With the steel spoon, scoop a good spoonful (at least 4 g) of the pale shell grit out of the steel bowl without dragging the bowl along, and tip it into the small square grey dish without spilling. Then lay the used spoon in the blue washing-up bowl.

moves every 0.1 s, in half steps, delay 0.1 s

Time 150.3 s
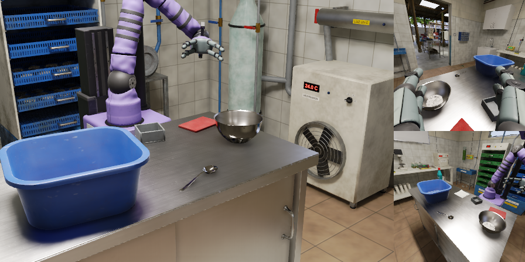C520 R505576683504510401401491495126t518426647i518574647m482574647r482426647e440520723

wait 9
R500500498
R507504491502500498500t500506500i500494500m500494500r500506500
R514510481506500495500t500512500i500489500m500489500r500511500
R523520464513500491500t500511500i500489500m500489500r500511500
R535530445521498488500t500509499i500490499m500490499r500510499
R543536425530498482500t500506500i500489500m500489500r500511500
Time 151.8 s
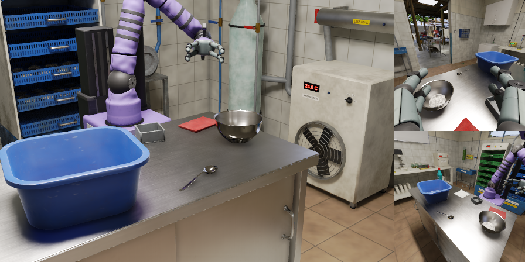C520 R509580677504517402400496495108t518438647i518562647m482562647r482438647e441520721

R544540413538498479500t500505500i500489500m500489500r500511500
R538538409544496478500t500505500i500488500m500488500r500512500
R532534408548496476500t500507500i500489497m500489497r500511497
R526532408550498476500t500508500i500489492m500489492r500511492
R520532407550498478500t500508500i500487486m500487486r500513486
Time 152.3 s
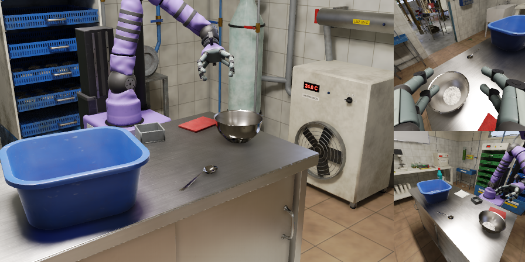C520 R519592653513551415402519497080t518448647i518544645m482544645r482456645e439518708

R515530401548500478500t500509497i500488487m500488487r500512487
R511526401546502478500t500509493i500489492m500489492r500511492
R506516432529502484500t500509490i500497497m500497497r500503497
R503506466513500491500t500511487i500497499m500497499r500503499
R500504482508500497500t500511491i500497500m500497500r500503500
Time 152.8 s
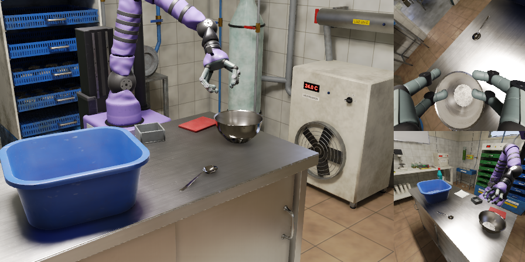C520 R522599631523575438407536508047t518466636i518528631m482528631r482472631e439518702

R500504482506500499500t500508495
R500504482506500497500t500502502i500496499m500496499r500504499
R499504484506502497500t500504501i500485494m500485494r500515494
R500504482504502496500t500498499i500499500m500499500r500501500
R500504482504502498500t500502497
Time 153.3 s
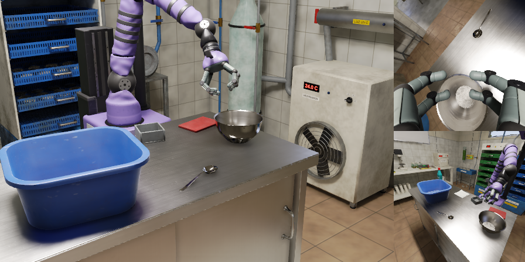C520 R523600626525578443408538511028t518474632i518518628m482518628r482482628e441518701

R498504482506502499500t500501499i500507503m500507503r500493503e505502486
R500506482506500497500t500502500e500500476
R500506482506500497500e497500470
R499504484506502497500i500501500m500501500r500499500e493500469
R498504478506502497500e495502469
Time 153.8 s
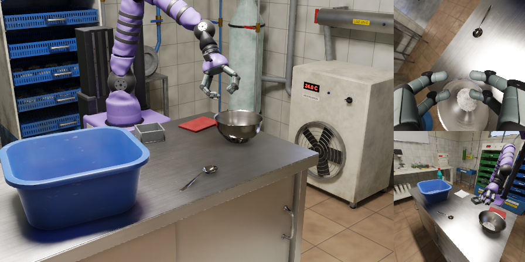C520 R522602622526580447409539514034t518475631i518524631m482524631r482476631e441518695

R498504474504502496500e495502467
R498506472504504496500e497504466
R497506470506504497500e497504466
R496506472506504497500e495504463
R496506472506504497500e495504463
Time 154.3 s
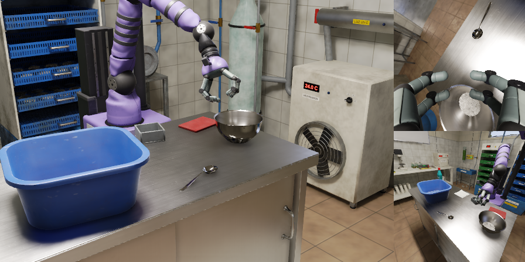C520 R522604614527582450411541519034t518475631i518525631m482525631r482475631e440519686

R496506472504502496500e495506465
R495510461504504496500e495510459
R490516429506510495500e503516444
R484524402507516493500e512522433
R481530392503518492500e512526431
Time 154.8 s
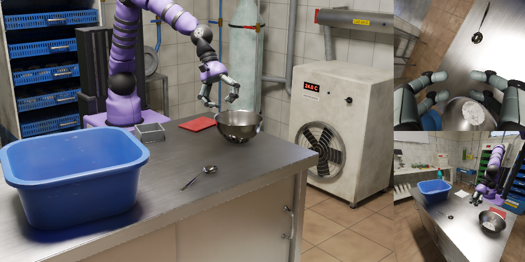C520 R520607600527584453414543528034t518475631i518525631m482525631r482475631e440523672

R479528394497520494500e510530433
R477530394494520496500
R477532396494520496500
R477536398497522494500
R476538402501520492500
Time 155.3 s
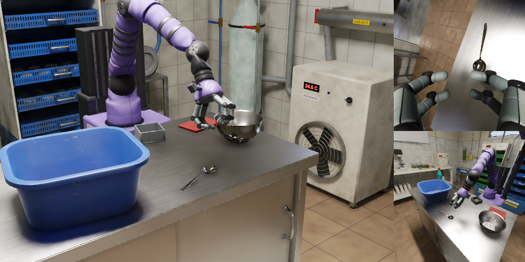C520 R513616571522581446423548542034t518475631i518525631m482525631r482475631e444532654

R476542402507520493500
R478546406511520491500
R485550414515518491500e491572417
R488548425517514491500
R489542441515512491500
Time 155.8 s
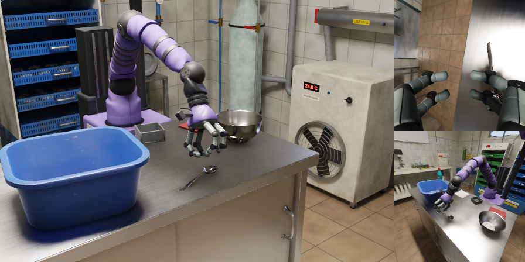C520 R508629545519585451437548560034t518475631i518525631m482525631r482475631e443551633

R497532460511508493500
R500518476506506495500
R499510488504504496500
hold
R500500500
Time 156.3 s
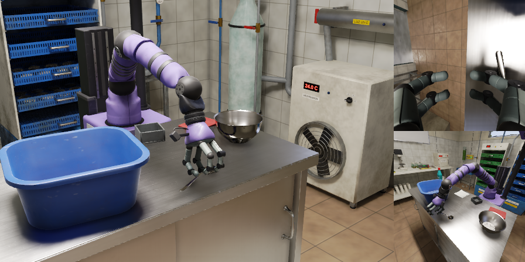C520 R507635537520588457443546568034t518475631i518525631m482525631r482475631e443559626

hold
hold
R500506502t500505500i500496500m500496500r500504500
R500514502500502500500t500506500i500495500m500495500r500505500
R502526502502504498500i500495500m500495500r500505500
R502534504502504498500t500503498i500493497m500493497r500507497
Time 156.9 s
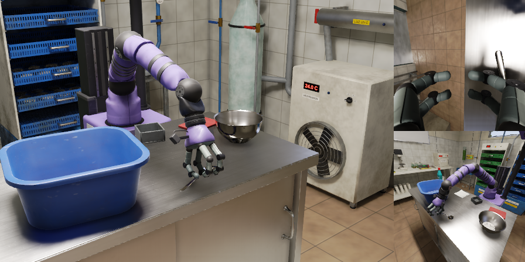C520 R507639537520588458445546569025t518480631i518521631m482521631r482479631e444560626

R499538506500504498500t500499500i500498500m500498500r500502500
R499536506500502498500t500500499i500496499m500496499r500504499
R491528507504502500500t500505498i500490496m500490496r500510496
R481520512508502505500t500501501i500502501m500502501r500498501
R472512520511500507500t500499501
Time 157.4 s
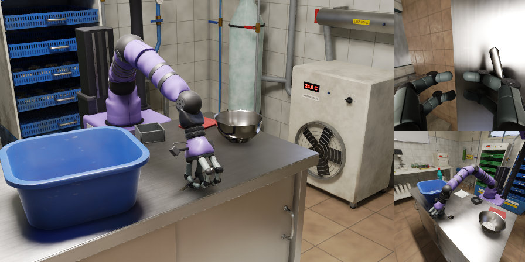C520 R504647540518590461446542573016t518483630i518515629m482512627r482485629e444562625

R468508523515500507500m500510504
R468504523515500509500m500510504
R472498524513500507500i500501500m500510504r500499500
R476486520514498505500m500508503
R479476514516498503500
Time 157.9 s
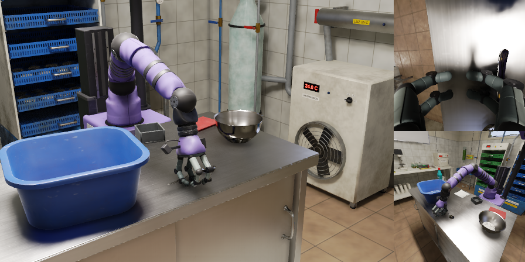C520 R497647546513595473444530577022t518481630i518519631m482522632r482481631e440560625

R475478514522498504500m500498499e470524479
R466488517530498505500m500496499e453552462
R458492517534498505500m500496499e454568456
R460494517532500505500e463576459
R471498512524500504500e478564472
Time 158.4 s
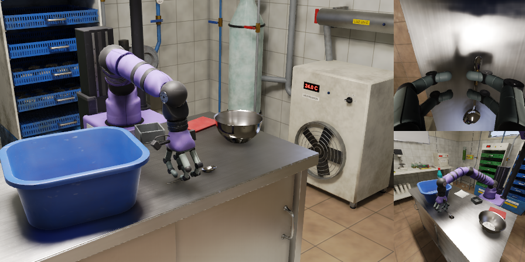C520 R488643551510600499442507581022t518481630i518519630m482520631r482481631e429574616

R481500506516500501500e491544483
R492498505508500501500e499520492
Re500508496
hold
hold
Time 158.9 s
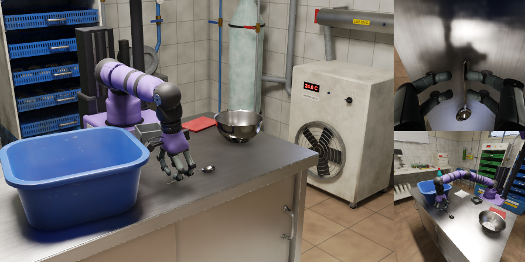C520 R485643552509599506442500581022t518481630i518519630m482519631r482481631e428580614

R500502502502500498500t500502500i500497500m500497499r500503500
R499504506502502496500t500504500i500495500m500494499r500505500
R499506508503504494500i500495500m500495500r500505500
R501508510505504492500t500503500i500495500m500495500r500505500
R501510510507504493500t500503500i500495500m500495500r500505500
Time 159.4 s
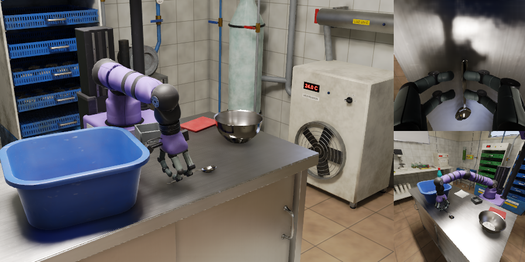C520 R485645554514599509444500583012t518485630i518513631m482513631r482487631e425580614

R499510510505506492500t500503500i500495500m500495500r500505500
R499510510505506492500t500503500i500495500m500495500r500505500
R499510508504504494500t500504500i500495500m500495500r500505500
R502514504t500504500i500495500m500495500r500505500
R500514504t500504500i500496500m500496500r500504500
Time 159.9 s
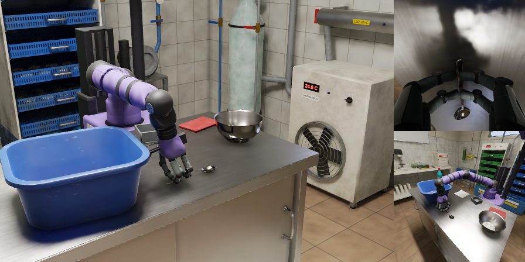C520 R486648556519598512447500585000t518491631i518506631m482507631r482493631e421582613

R498510502t500504500
R498504500t500498500i500505500m500504499r500496499
R498500498t500490501i500511500m500510499r500491499
R498494498500500502500t500485501i500513500m500512499r500488499
R496494498496500506500i500511500
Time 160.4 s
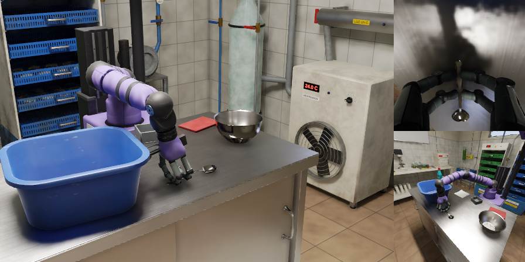C520 R485648556518598512447500585015t518483631i518514630m482514630r482486631e421581613

R496496498493500507500t500497499i500505500
R496500498495500510500t500502499
R496502498495500510500
R496506500495500508500t500501500
R496508500
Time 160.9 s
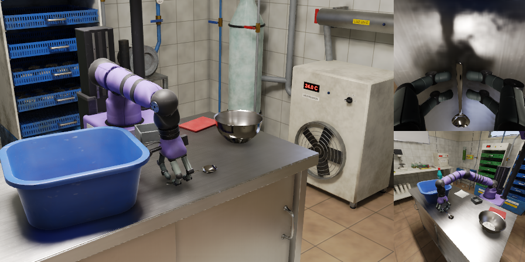C520 R484648555510599507447500585022t518481630i518519630m482519630r482481630e423579614

R498510498498500502500
R500510498
Ri500500501
Rt500500501
hold
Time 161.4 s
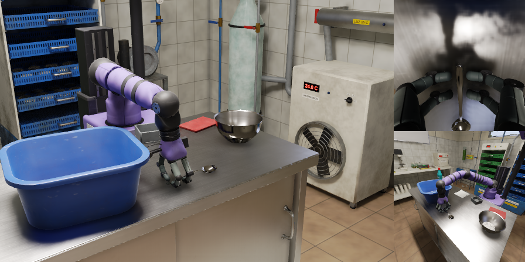C520 R484650555509599505447500585022t518481630i518519630m482519630r482481630e423579614

hold
R496504500t500504501i500496501m500495500r500505500
R494502499
R494502499t500504501i500496501m500495500r500505500
Rt500503500i500496500m500495500r500505500
Ri500496500m500495500r500505500
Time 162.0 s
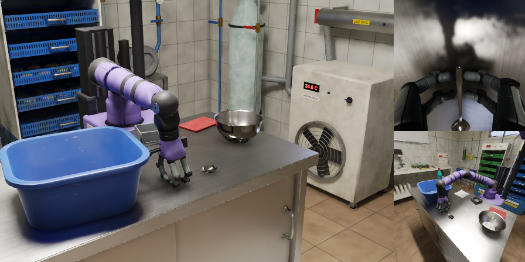C520 R483650555509599505447500585011t518486630i518514630m482513630r482487631e423579614

Rt500503500i500496500m500495500r500505500
Rt500503501i500496501m500495500r500505500
Rt500503501i500499501m500501500r500500499
Rt500500499i500498499m500497498r500503498
Rt500502498i500495497m500494496r500506496
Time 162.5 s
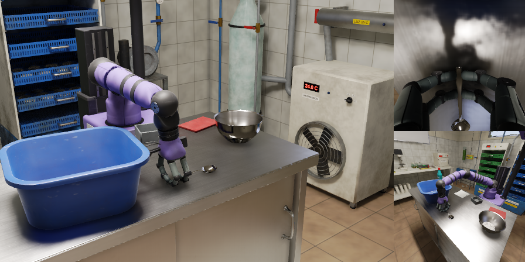C520 R483649555509599505447500585007t518489631i518511631m482511631r482489631e423579614

Rt500502498i500494496m500493496r500507497
hold
Rt500504497i500493496m500492496r500508496
R500500500t500506496i500490494m500489494r500511494
R500496500i500489494
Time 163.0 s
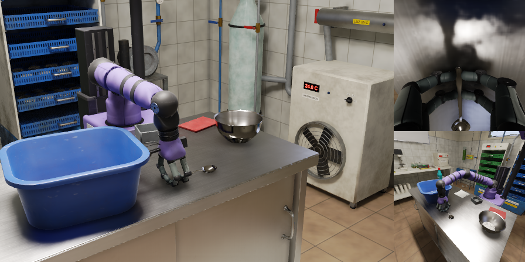C520 R483650555509599506447500585007t518488630i518511630m482510630r482490630e423579614

R502486504498500502500
R503478510496500504500
R506472519494498503500
R508470523492496503500
R513460533486496505500
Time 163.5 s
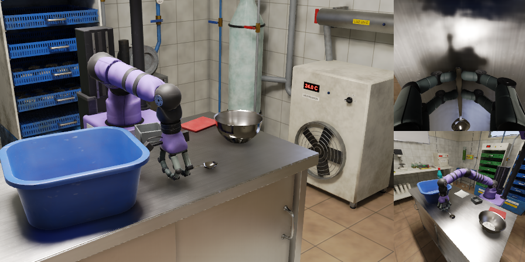C520 R485643559506600499445504584007t518488630i518511630m482510631r482490631e422573616

R520452546480496504500
R523442560474494500500e474422542
R524436568472494498500e471416554
R526432574474494494500e479416560
R529432579478492494500e484422565
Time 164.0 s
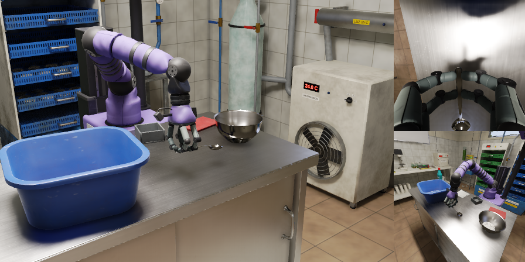C520 R492626576508597475441524577007t518488630i518511630m482510631r482490631e416551629

R529430579482492498500e499434562
R532430577488492505500
R536432577493494515500
R538434573496496526500
R538438568495498536500
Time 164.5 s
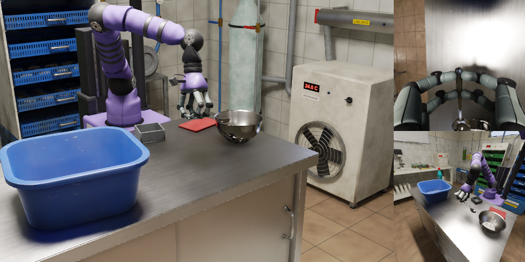C520 R500609595499594466434525571007t518488630i518511630m482510631r482490631e424536644

R537446563492500543500
R537458559490502547500
R538470553486502547500
R534482547486500541500
R528492543487500533500
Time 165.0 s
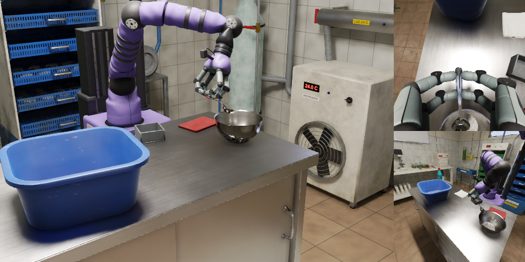C520 R509598610461582458429503570007t518488630i518511630m482510631r482490631e452538650

R520498530490500523500e559514519
R514500519493500513500e536504519
R507500511496500506500
hold
hold
